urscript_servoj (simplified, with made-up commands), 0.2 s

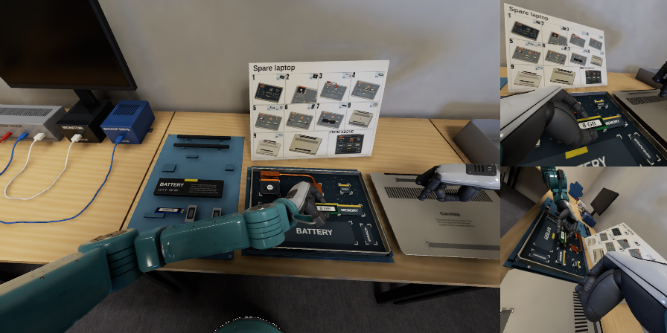R joints 24 80 -22 93 122 -58 -69, 459 -411 96, 7 12 -99, 49 86 14, 0, tips 21 44 81, 18 48 125, 6 43 75. L joints 47 8 -75 101 -1 -54 108, 442 -174 53, 0 -77 -64, -100 -1 1, 14, tips 16 -27 124, 16 -66 125, 7 -44 63. Torso joints 225. Base. Camera 179 3 529, 63 3 -77, 4 -100 0
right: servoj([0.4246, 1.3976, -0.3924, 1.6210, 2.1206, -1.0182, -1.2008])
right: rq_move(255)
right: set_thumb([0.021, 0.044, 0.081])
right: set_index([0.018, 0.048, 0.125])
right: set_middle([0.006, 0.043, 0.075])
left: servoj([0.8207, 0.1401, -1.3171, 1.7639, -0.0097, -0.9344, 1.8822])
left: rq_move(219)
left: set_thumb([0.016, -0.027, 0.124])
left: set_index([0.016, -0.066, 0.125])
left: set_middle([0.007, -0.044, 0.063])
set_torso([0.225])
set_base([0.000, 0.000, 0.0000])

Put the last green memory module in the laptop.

right: servoj([0.4252, 1.3950, -0.3931, 1.6188, 2.1197, -1.0189, -1.2019])
left: servoj([0.8547, -0.0221, -1.3347, 1.5638, -0.0386, -0.8991, 1.9173])
left: rq_move(255)
left: set_thumb([0.017, -0.041, 0.120])
left: set_index([0.017, -0.052, 0.121])
left: set_middle([0.007, -0.045, 0.063])
